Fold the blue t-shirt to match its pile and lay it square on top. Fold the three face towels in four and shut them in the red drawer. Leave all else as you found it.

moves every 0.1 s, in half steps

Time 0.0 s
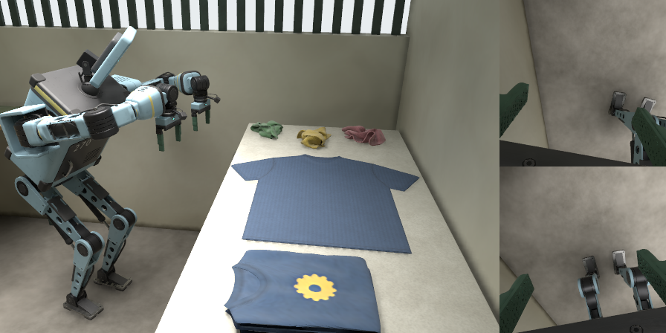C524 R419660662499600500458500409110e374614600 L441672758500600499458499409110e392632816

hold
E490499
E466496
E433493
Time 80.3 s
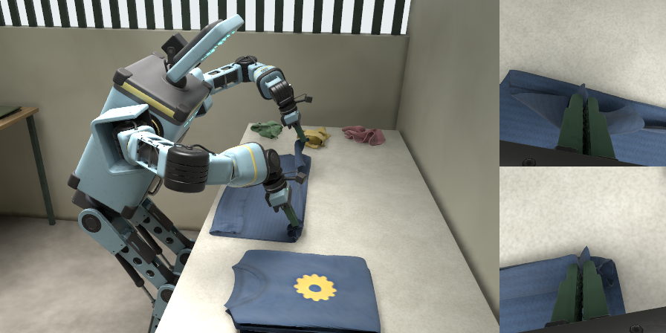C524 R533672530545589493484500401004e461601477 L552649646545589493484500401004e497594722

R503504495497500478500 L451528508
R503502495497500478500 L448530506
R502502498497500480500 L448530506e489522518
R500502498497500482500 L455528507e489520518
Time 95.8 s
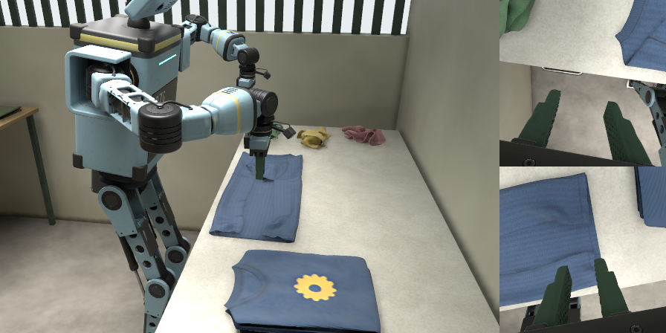C524 R506633533500600500485500401026e448577481 L496633712496600508471507404047e439557752

L485550472493538505500
L492548461493540505500e502592498
L496544450492540503500e515586492
L505536442492542501500e522578486
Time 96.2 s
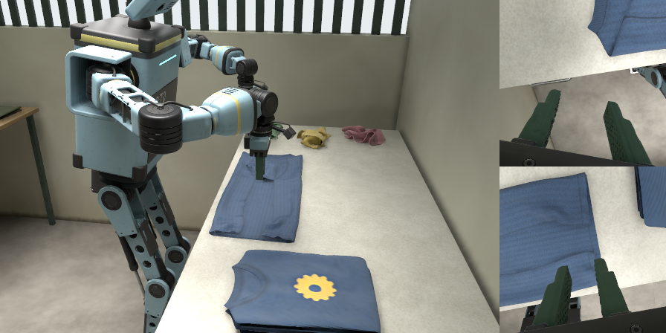C524 R505633533500600500485500401026e448578481 L494644705494600503445499417047e440577753

L509526440494542499500e525570482
L506526436494540499500e531566477
L510516438495538497500e534554474
L511512442497536496500e536546472
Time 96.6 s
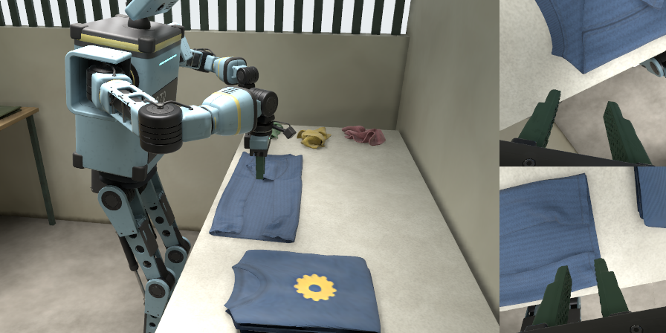C524 R506633533500600500485500401026e448577481 L495648693495600501424497435047e446591748

L512508447499534496500e534536472
L511504454499530496500e530528475
L508502460500524498500e527522479
L505502469500520498500e522518482
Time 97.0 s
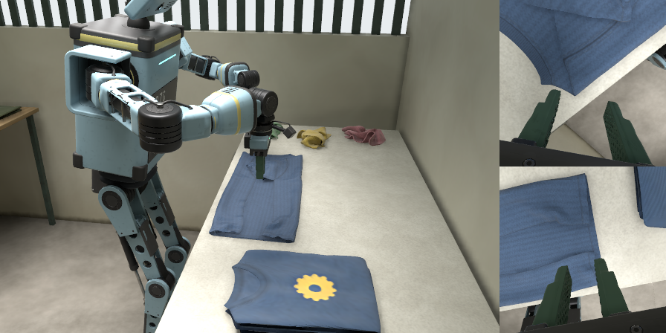C524 R506633533500600500485500401026e448577481 L498650681498600501410498457047e453598742

L504500477500514498500e516512487
L504500485500508498500
L503500493500504498500
hold
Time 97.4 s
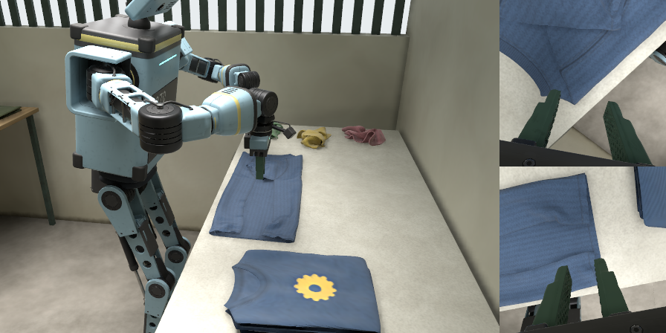C524 R506633533500600500485500401026e448577481 L499650678499600501407500464047e456600740

hold
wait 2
L500500498
L499500496 B501501501
L499500494 B501503502
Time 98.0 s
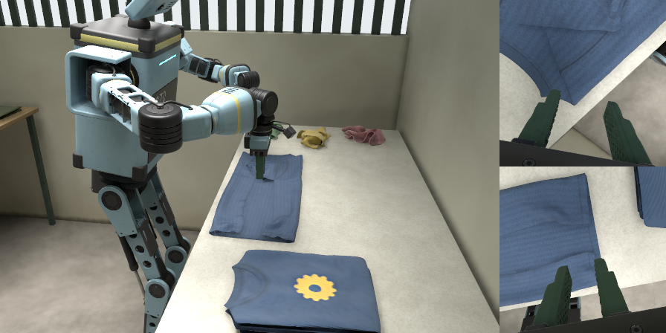C524 R506633533500600500485500401026e448577481 L499650677500600501407500464047e456600740

L499500492 B501504502
L498500490500502500500 B501504502
L498500488 B501504503
L500500484 B501505504
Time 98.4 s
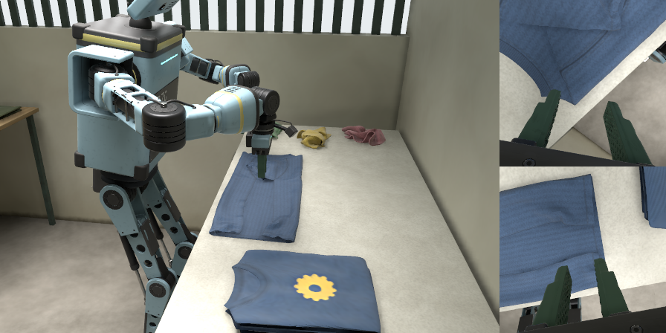C524 R507633535500600500486500401026e450577483 L498650678499600501407500464047e457602741

L499498482500502500500 B502507504
L499498482 B502508504
L499500480500502500500 B502508505
L497502476 B502508506
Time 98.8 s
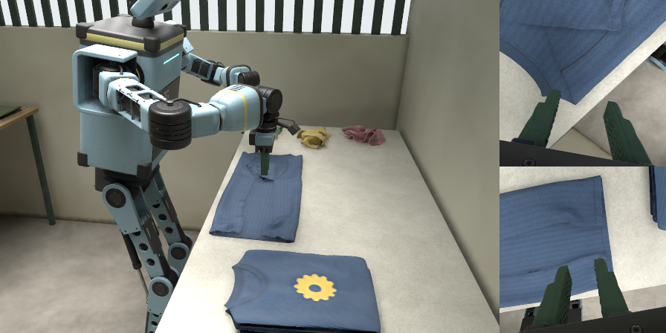C524 R510633540500600500487500401026e453577487 L499650678499600501407500464047e459604742

L496500472500502500500 B502509506
L498500472 B503510506
L498500472500504500500 B503511507
L498500470 B503512507
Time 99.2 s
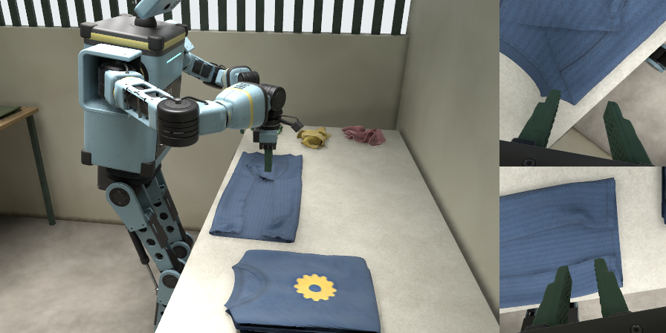C524 R513633546500600500489500401026e457577491 L499650678499600501407500464047e461608743

L496500466500502500500 B503512507
L496500466500504500500 B503513508
L496498464500504500500 B503513509
L496498464500504500500 B503514509
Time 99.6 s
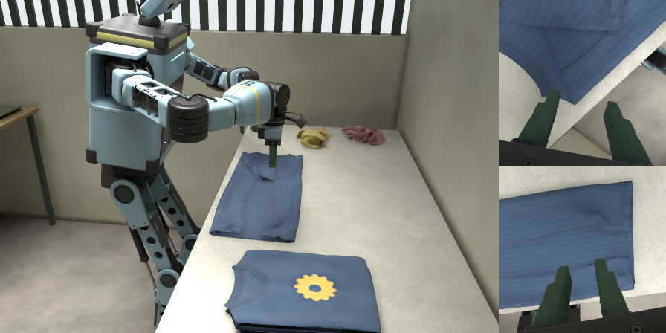C524 R516633553500600500491500400026e462577498 L499650678499600501407500464047e465611744

L497500462 B504514509
L497500460500502500500 B504515509
L497500458500504500500 B504515509
L495500458500504500500 B504515509
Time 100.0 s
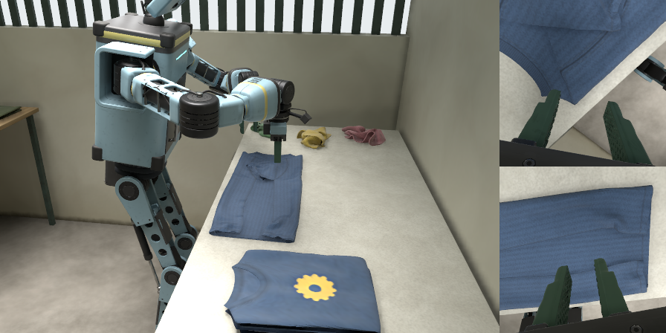C524 R520633563500600500494500400026e468577506 L499650678499600501407500464047e469615744

L495500458500504500500 B504516510
L495500456500504500500 B504516510
L496500456498504500500 B504516510
L496500456498504500500 B504517510
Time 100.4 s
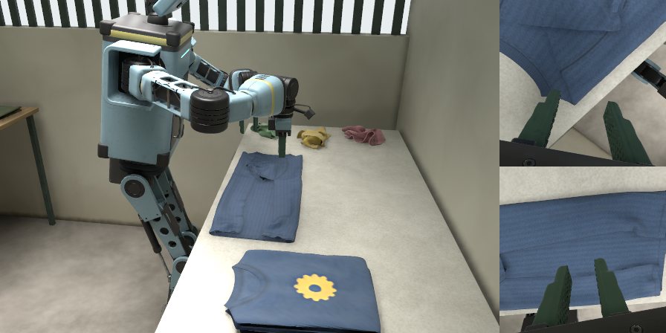C524 R525633573500600500497500400026e473577514 L499650678499600501407499464047e472618745

L494500456500504500500 B504517511
L495498456500504498500 B504517511
L495498454500506498500 B504517511
L496500454 B504517510
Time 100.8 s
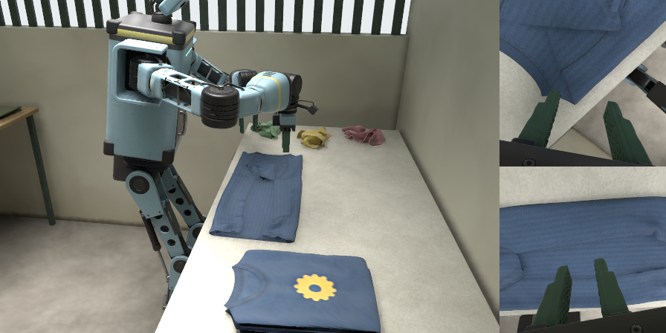C524 R528633582500600500500500400026e479577524 L499650678500600501407500464047e475620745

L496500456500504500500 B504517510
L496500456500504500500 B504517511
L495500456500504500500 B504516511
L495500456500504500500 B504516510
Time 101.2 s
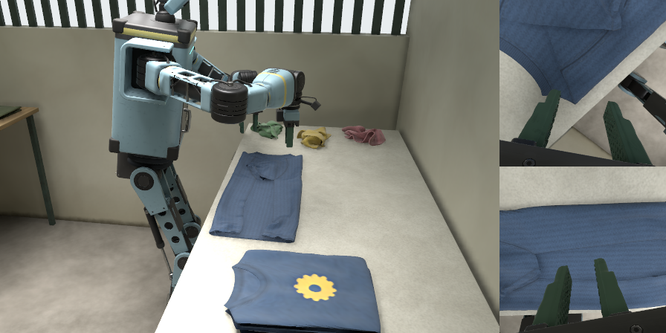C524 R532633593500600500503500400026e485577533 L499650678500600501407500464047e477622746

L495498454500504500500 B504516510
L496500456500504500500 B504516510
L496500458500504500500 B504516510
L496500460498504500500 B504516510
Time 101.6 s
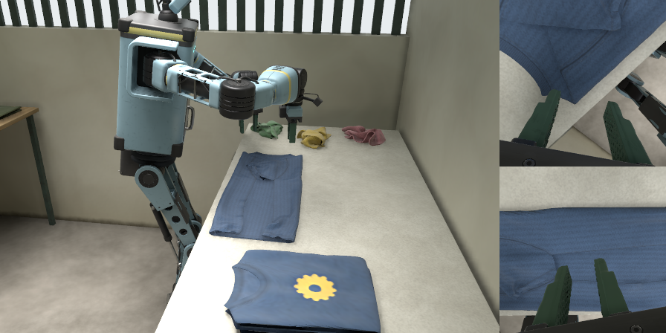C524 R535633605500600500507500400026e490577542 L499650678499600501407500464047e479623745

L494500460498504500500 B504516510
L495500462500504500500 B504515509
L497498462500504500500 B504514508
L497500462500504500500 B504513508
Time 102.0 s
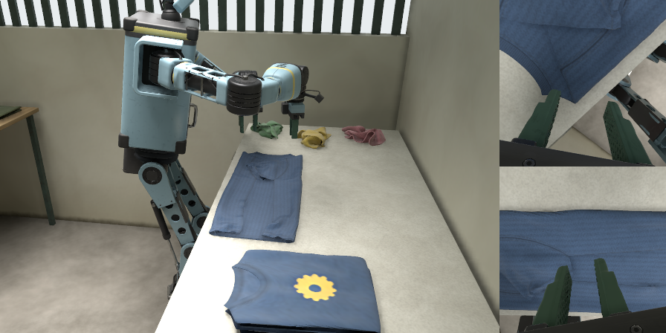C524 R538633615500600500509500400026e495577551 L499650678499600501407500464047e481623746

L497500464500504500500 B503513509
L497500466 B503513508
L495498467500502500500 B503513508
L495500469500504500500 B503512507
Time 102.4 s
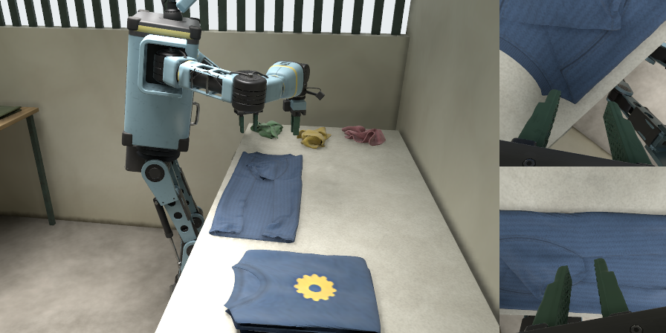C524 R540633623500600500512500401026e498577558 L499650678499600501407499464047e481623746

L497500472 B503511507
L497500471500502498500 B503510506
L497500475500502498500 B502509506
L497500477498502500500 B502509506
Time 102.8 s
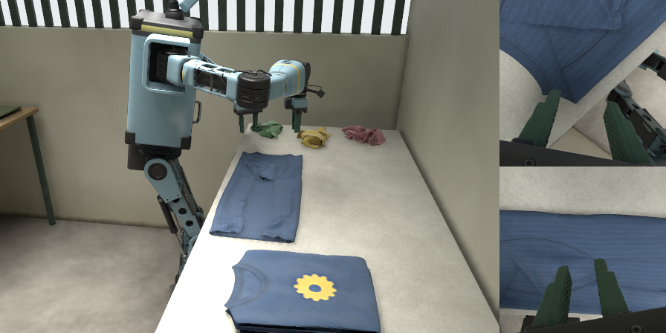C524 R542633630500600500514500401026e501577564 L499650678500600501407500464047e482623747

L499500478500502500500 B502508505
L499500480500502500500 B502507504
L499498482500502500500 B502506504
L498500486 B501506504
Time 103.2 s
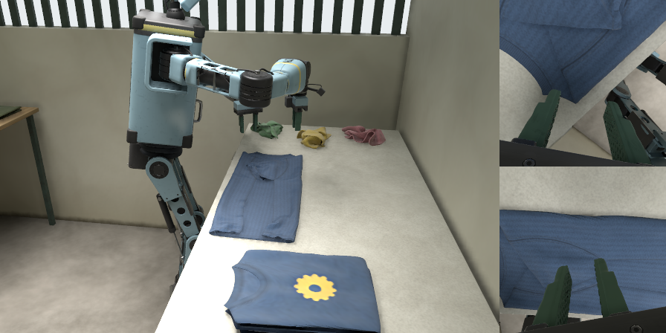C524 R543633635500600500515500401026e503577569 L499650678499600501407500464047e482623747

L498500488500502500500 B501505503
L498500490 B501504502
L499500492 B501503502
L501500494 B501502502
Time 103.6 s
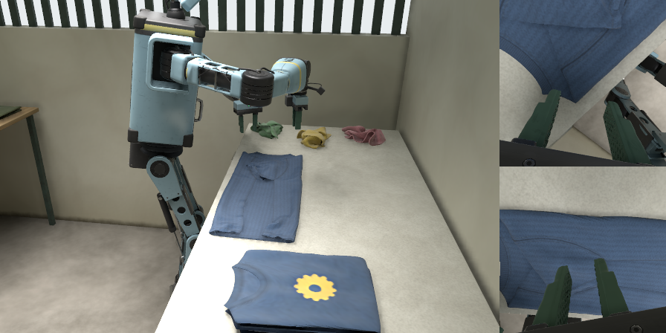C524 R543633638500600500516500401026e504577571 L498650679499600501407500464047e482622747

L501500496
B500501500
L498500498
hold
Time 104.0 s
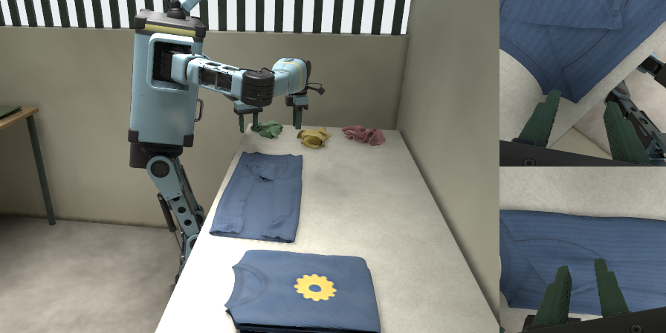C524 R544633639500600500516500401026e504577572 L499650679499600501407500464047e482622747

hold
hold
R501500504500506500520 L501500504498504500500
R502500511498512500500 L502502511496506499500e506490523
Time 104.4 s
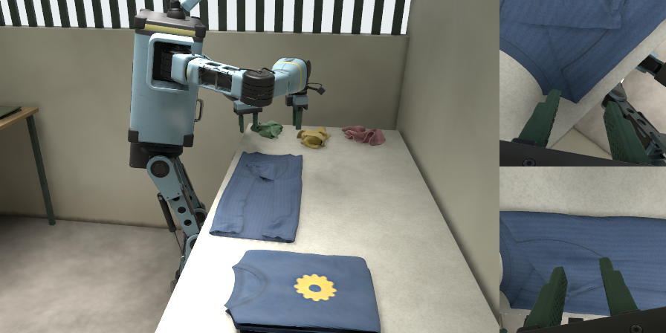C524 R544633639500600500513500401043e505577572 L499650679500600500406500465047e482622748

R504500513496516499500 L504502515496506499500e509484530
R504502513496516497500 L504502515496508499500e507486530
R504502513498518498500 L502502512494510499500e506488529
R502504512498518500500 L502504512494508499500e505488531
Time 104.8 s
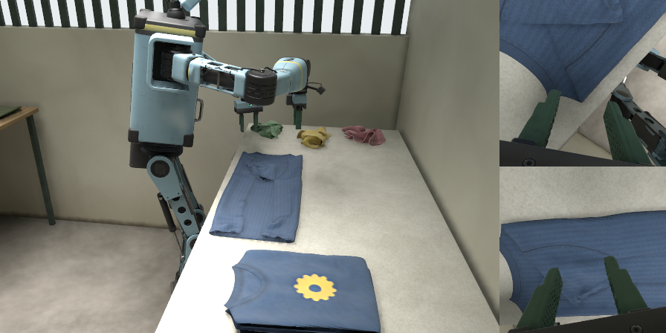C524 R545633642501600498500498400046e507577575 L499651682500600496404499471047e483619754

R502504514498520500500 L504502515494508501500e505488531
R503504517496522499500 L505504517494510501500e503488533
R505506517496522499500 L503504517494512499500e501486535
R505506519496524497500 L503504517492512499500e501486535
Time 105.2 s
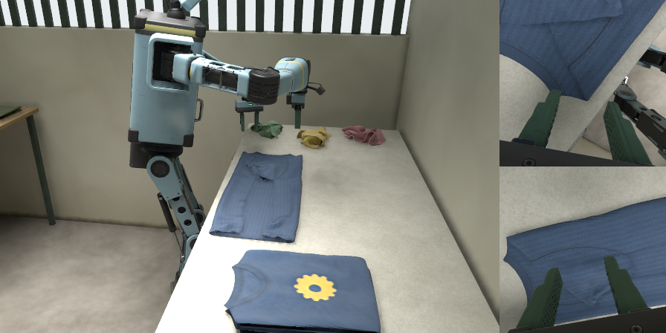C524 R545634646501600495484495401046e509578579 L500651685501600492402499479047e484616761

R505510521496528497500 L503506519492512501500
R504512523496528497500 L503508519492514501500
R506510525496530497500 L503506517490516498500
R504514525494532499500 L503508517490516498500
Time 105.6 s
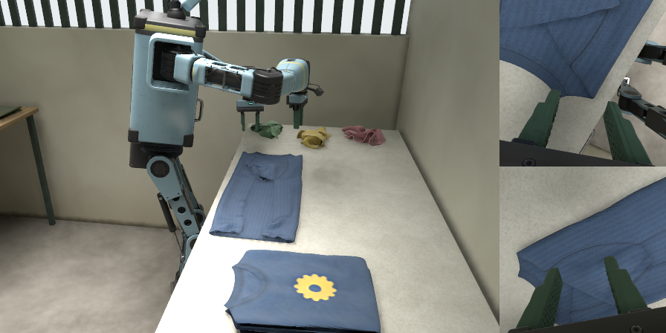C524 R546636651501600491462492408046e512579585 L501653689500599485401498489047e482616769

R504518527494534499500 L503510517490516498500
R506518529494536497500 L504512515490516500500
R506518529494536497500 L502512512490516500500
R506520529494536497500 L502512511490518498500
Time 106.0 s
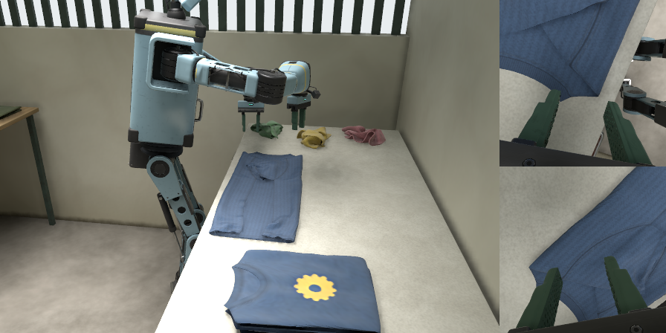C524 R547640657500599487439489422046e515582593 L501655692498597477400498502047e479616775

R505522531494538497500 L501512508488518498500
R505522533494538497500 L499512506488518498500
R505522533495536495500 L500512502490514498500
R505524531493536493500 L500512500492510501500
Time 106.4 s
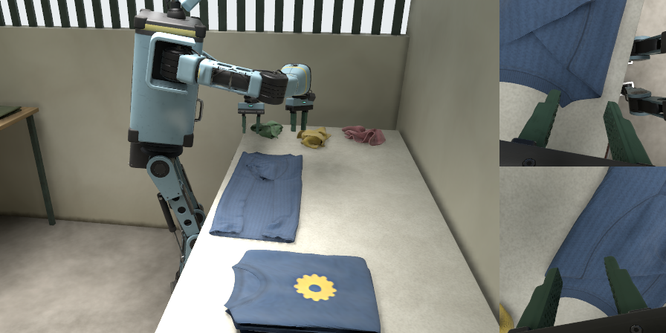C524 R548645664498598482419488442046e517585602 L501658693496595470401500514047e476617780

R504526529489536492500 L500514498494504501500
R504528529487534492500 L498516498494502501500
R506530529489530492500 L498516498494500501500
R506532527489530492500 L500516500496500501500
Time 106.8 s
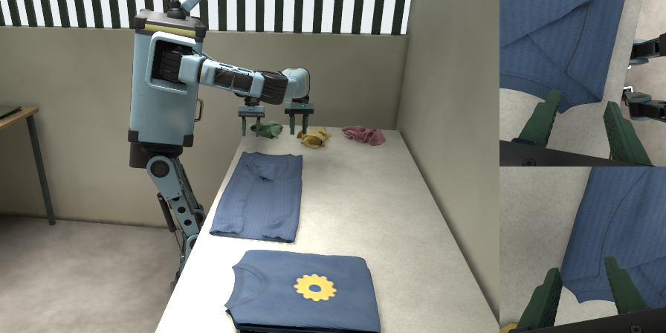C524 R550652670498597474407489466046e518588614 L501661693495594465401500515047e474619781

R504532527489528492500 L500516498496500501500
R502532525491526493500 L498516498496500501500
R502530523491526493500 L498516498496500499500
R502530523491524493500 L500514498496500499500
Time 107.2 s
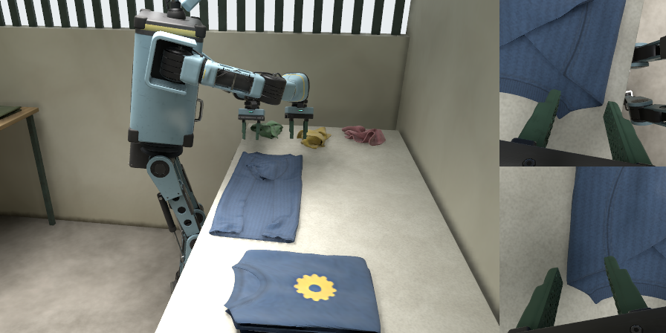C524 R550659676497594467401492486046e517591624 L501665692494593463401500515047e472621781

R503528521491522493500 L500514498
R501528518493520493500 L501514496496500501500
R501526518495518495500 L499512496
R501524516495516495500 L499512496498500500500
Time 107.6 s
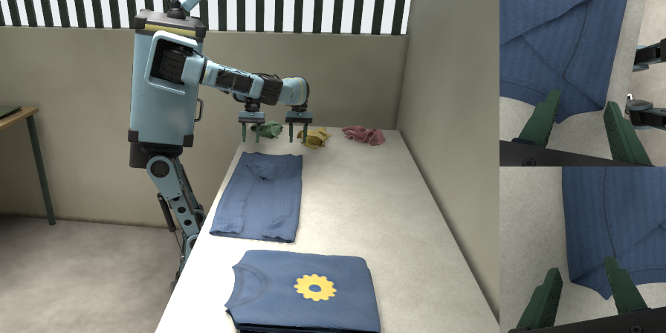C524 R550664680496593463400496502046e515594634 L501667692494592460401500515047e470622782

R501522516495516495500 L499510496498500500500
R502522514495514495500 L498510498496500499500
R502522514495514495500 L500510498
R502518512494512497500 L500510498498500502500
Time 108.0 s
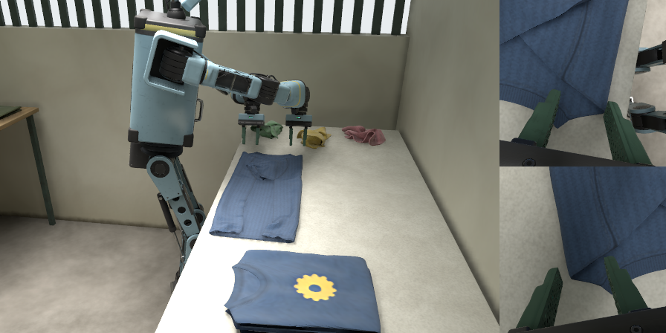C524 R551669682495591459401499512046e512597643 L501669691494591459401500515047e469623782

R501510508496508497500
hold
R500502500 L500500498
hold
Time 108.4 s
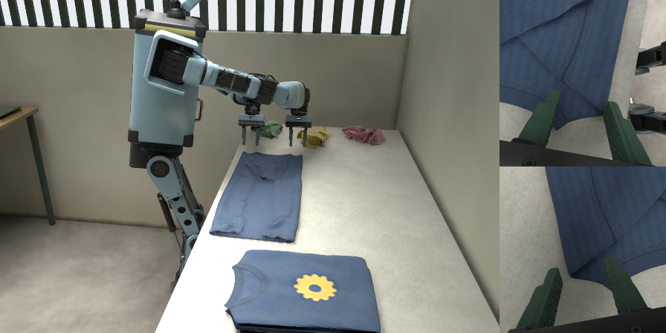C524 R551670683494591458401501515046e511597646 L501670691493591458401500515047e469624781

R498502500500500500504 L500500498500500500503
R495502495 L499502496
R492506489498500502500 L498506489498500500500
R491512482496500501500 L495510483496500499500
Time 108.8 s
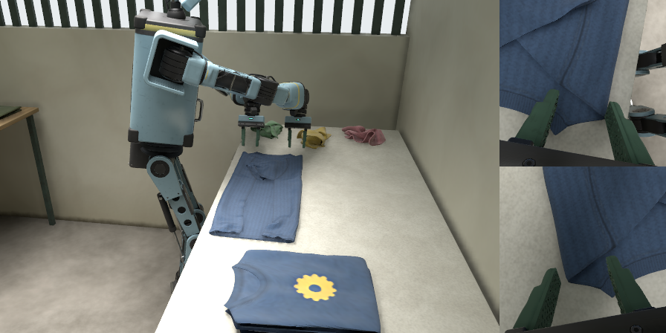C524 R550671682494590458401500515050e511598645 L501671690493590458401500515050e469624780

R487516482496498501500 L495514479494500501500
R489520482494500501500 L495518481494500501500
R492522485 L497522483496500501500
R496524489498500500500 L498524488
